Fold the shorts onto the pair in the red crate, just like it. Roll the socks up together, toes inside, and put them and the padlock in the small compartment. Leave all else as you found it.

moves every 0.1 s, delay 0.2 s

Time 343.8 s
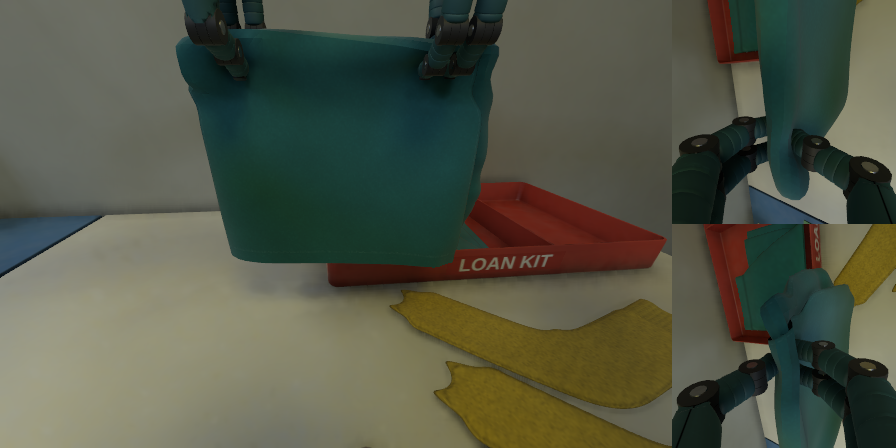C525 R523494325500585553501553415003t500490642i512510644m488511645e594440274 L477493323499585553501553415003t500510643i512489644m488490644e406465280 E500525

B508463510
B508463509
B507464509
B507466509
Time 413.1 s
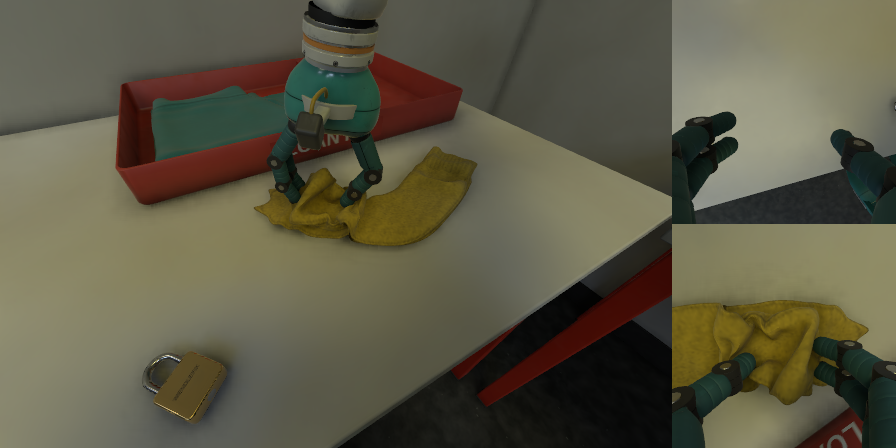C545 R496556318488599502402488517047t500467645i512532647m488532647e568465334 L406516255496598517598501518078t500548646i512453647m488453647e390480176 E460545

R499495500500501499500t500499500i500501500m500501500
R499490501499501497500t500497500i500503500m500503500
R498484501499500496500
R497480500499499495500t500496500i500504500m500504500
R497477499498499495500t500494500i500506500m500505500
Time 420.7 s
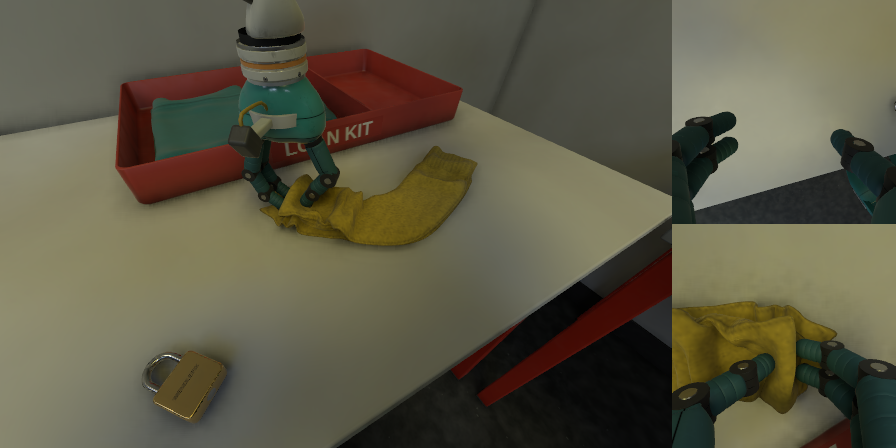C545 R487560321501600500403501523011t500487641i512515644m488515644e551467334 L406516255496598517598500518078t500548646i512453647m488453647e390480176 E460545

R504502499t500506499i500494499m500494499
Ri500494499m500493499
R503502499t500506498i500493499
Rt500507498m500492498
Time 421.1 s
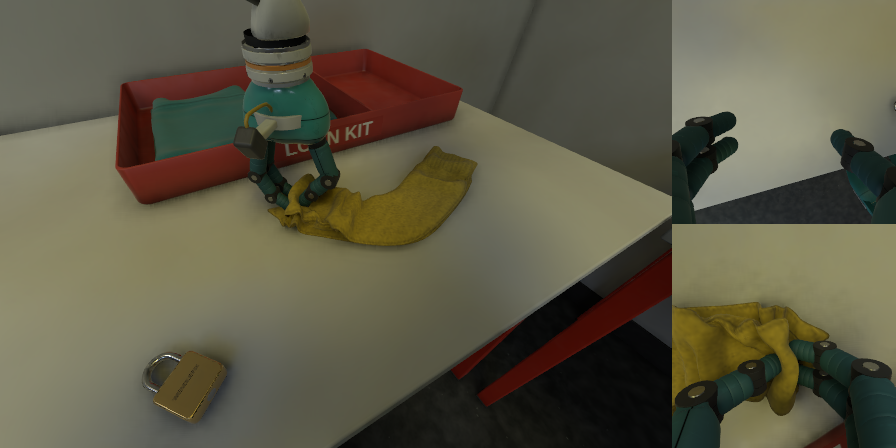C545 R488560320501600500403501523003t500491641i512511643m488511644e552467334 L406516255496598517598501518078t500548646i512453647m488453647e390480176 E460545

R503503500i500493498
R503503500t500508497i500492498m500492497
Rt500509497m500491497
hold
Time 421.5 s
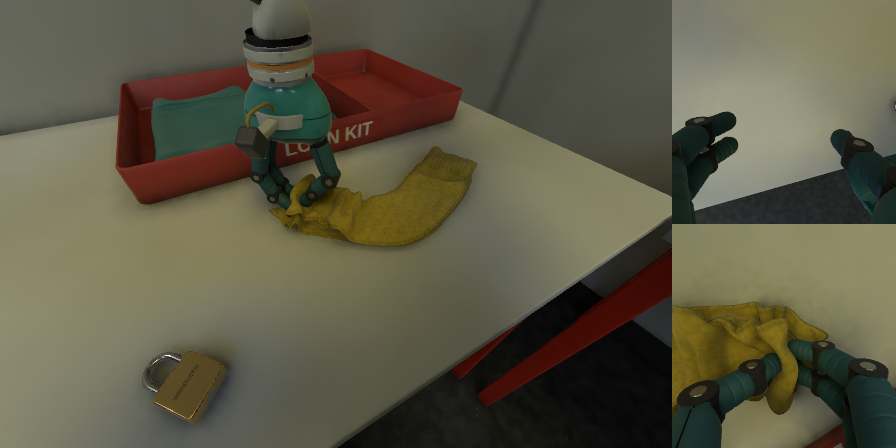C545 R488560320501600500403501523003t500491642i512510644m488511645e553467334 L406516255496598517598501518078t500548646i512453647m488453647e390480176 E460545

hold
Rt500509496i500491497m500490496
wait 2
R501499499
R499495499499499497500
R495490500499498496500t500510496
R491487500499497495500
R488488499499497494500m500490496
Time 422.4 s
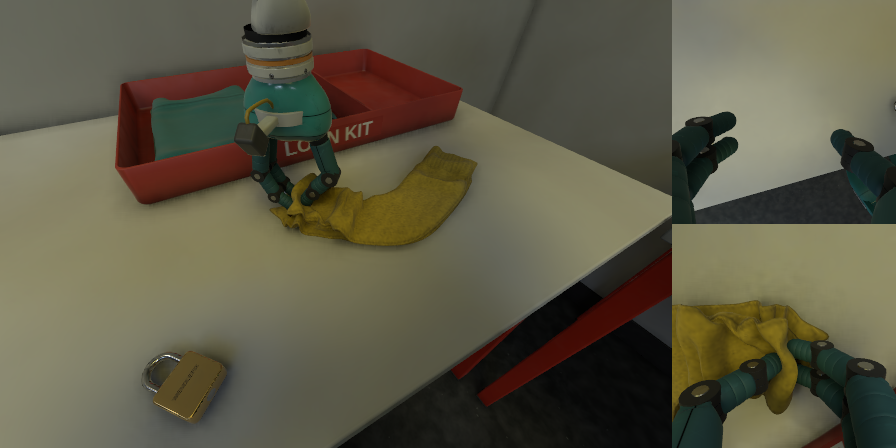C545 R488559320503600499403503523002t500491643i512510645m488510645e552467334 L406516255496598517598501518078t500548646i512453647m488453647e390480176 E460545

R485490499499496493500i500490496
R482492499499496492500
R479494498499496492500t500511495
R478496497499496493500m500490496
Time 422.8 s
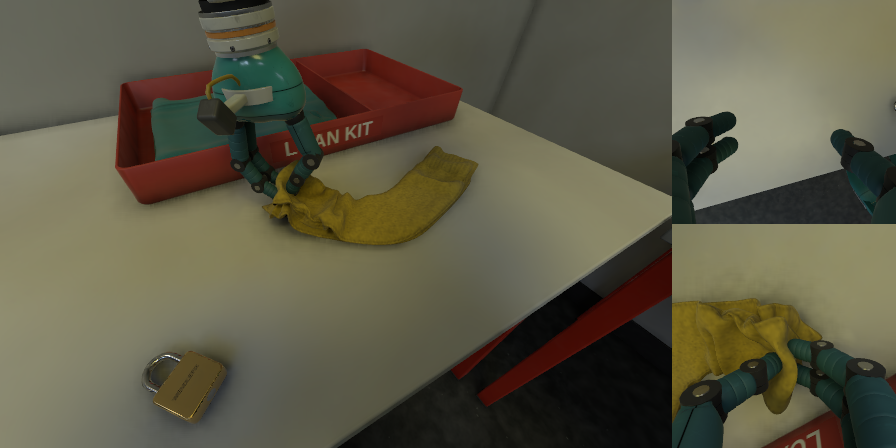C545 R483554320511599499402511517002t500491643i512510645m488510645e544465333 L406516255496598517598501518078t500548646i512453647m488453647e390480176 E460545

R480497497499496493500
R483498498499497495500
R487499498500498497500
R493500499500499498500
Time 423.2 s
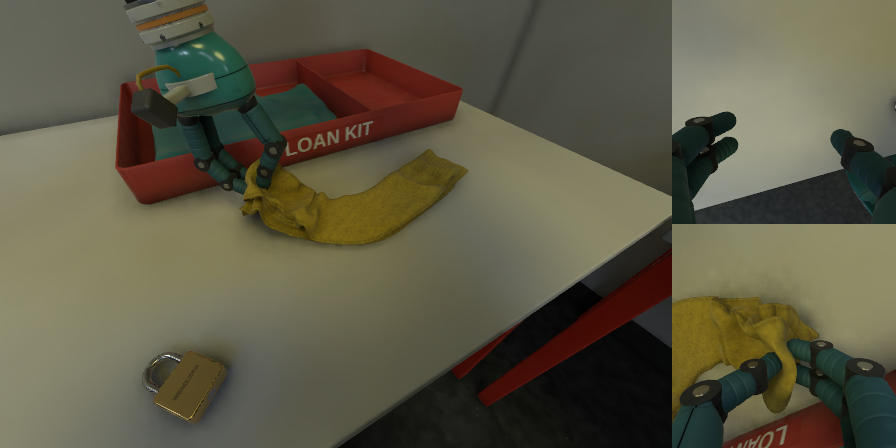C545 R475552319523597498403523511002t500491643i512510645m488509645e530467329 L406516255496598517598501518078t500548646i512453647m488453647e390480176 E460545

hold
hold
hold
hold
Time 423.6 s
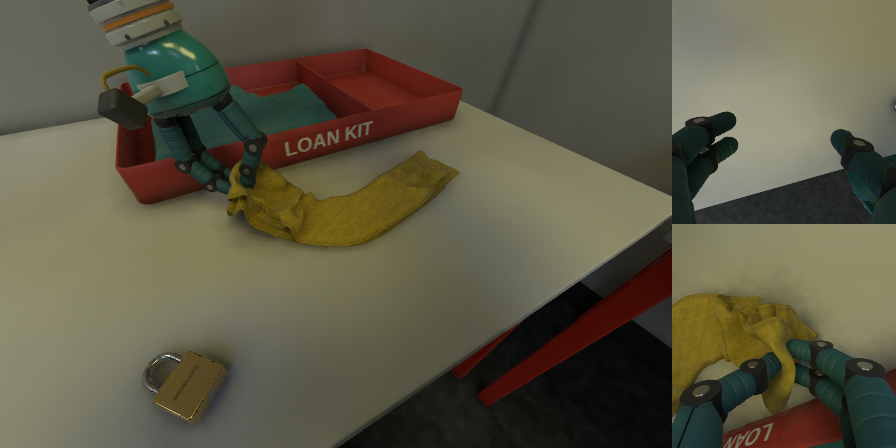C545 R471551318526596498404526509002t500491643i512510645m488509645e525467327 L406516255496598517598501518078t500548646i512453647m488453647e390480176 E460545

R502500500500500503500
R505498499501500506500
R508496499501501509500
R509496499501501512500e528490510
R511497499501501514500
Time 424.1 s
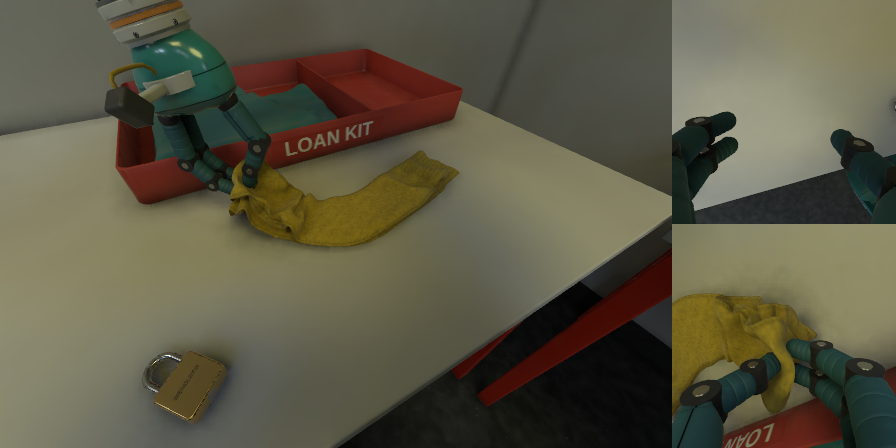C545 R472551318522598499403522510002t500491643i512510645m488509645e529467328 L406516255496598517598500518078t500548646i512453647m488453647e390480176 E460545

R512497498501501515500
R513498498502501515500
R513499498502500515500
R513500498502501515500i500490496
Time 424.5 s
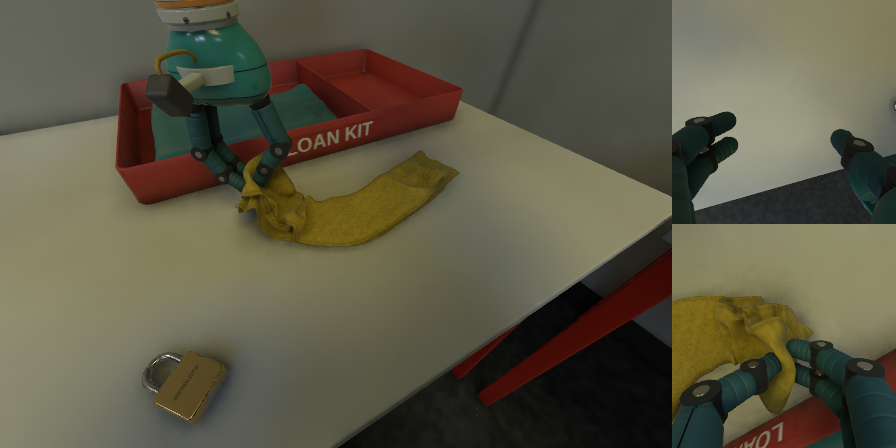C545 R476550318502600500401502511002t500491643i512510645m488509645e543463333 L406516255496598517598500518078t500548646i512453647m488453647e390480175 E460545

R514501498502501516500
R514502498502501516500
R514503498502501515500
R514503498502501515500m500489496
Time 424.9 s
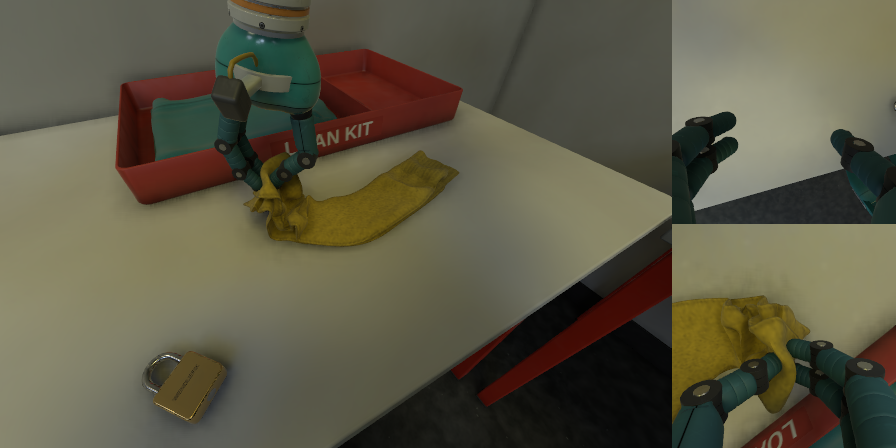C545 R481549317478598504403478512001t500491643i512510645m488510646e560463335 L406516255496598517598500518078t500548646i512453647m488453647e390480175 E460545

R514504497502501516500
R515505497502501516500
R516507498502500515500t500511495i500489496
R515508498502500514500
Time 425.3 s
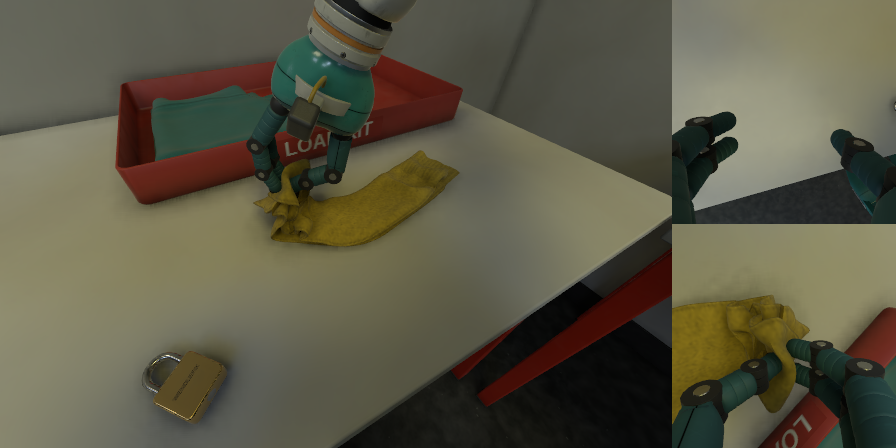C545 R487550316456590507411456513001t500491643i512510646m488509646e577466333 L406516255496598517598500518078t500548646i512453647m488453647e390480175 E460545

R513509498502500512500
R510508498501500509500
R508506499501500507500
R504503500m500489495
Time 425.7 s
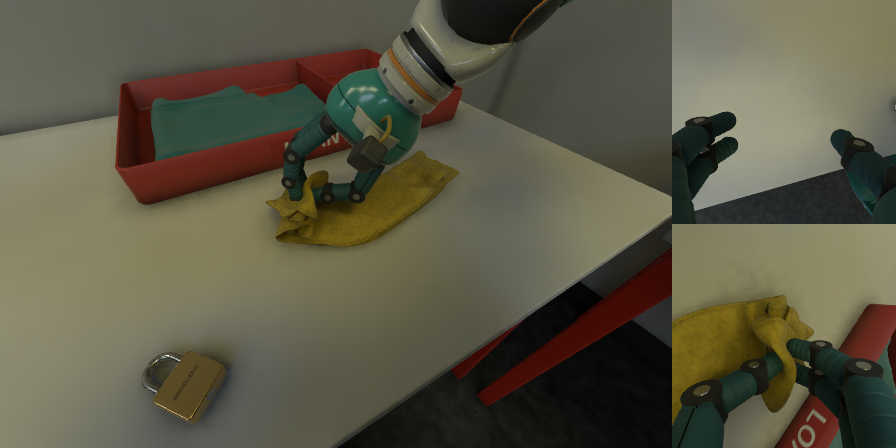C545 R493553315439578509422438512001t500491643i512510646m488509646e592471328 L406516255496598517598500518078t500548646i512453647m488453647e390480175 E460545

hold
hold
hold
hold
